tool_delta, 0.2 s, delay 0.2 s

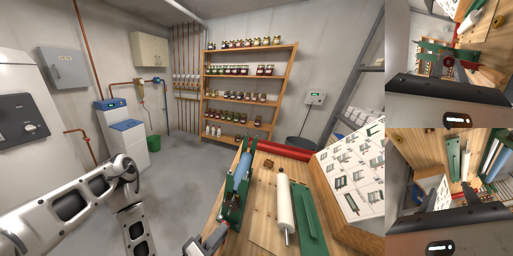R 410 210 98, 14 88 46, -89 -9 44, 61. L 87 424 211, 75 0 67, 0 100 0, 25. Base. Head 17 25. Camera 540, 0 42 91, 100 0 0

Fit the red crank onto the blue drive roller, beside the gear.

R500500500 L497500510497499511475 B500500500
